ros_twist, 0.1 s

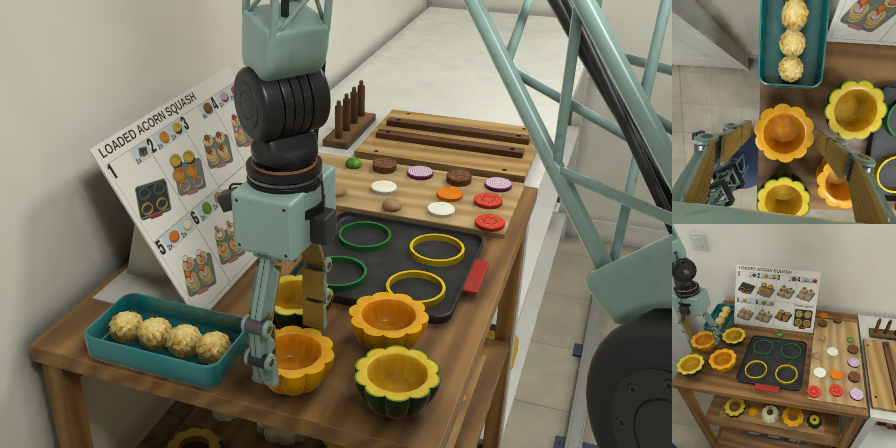R 298 -514 68, 0 1 -100, -50 -87 0, 124. Base. Camera 299 347 713, -6 -88 -48, -100 7 0

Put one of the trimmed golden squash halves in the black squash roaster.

twist: {linear: {x: 0.002, y: -0.003, z: -0.033}, angular: {x: 0.00, y: 0.00, z: 0.00}}
gripper: {position: 0.124}
cmd_vel: {linear: {x: 0.000, y: 0.000}, angular: {z: 0.00}}
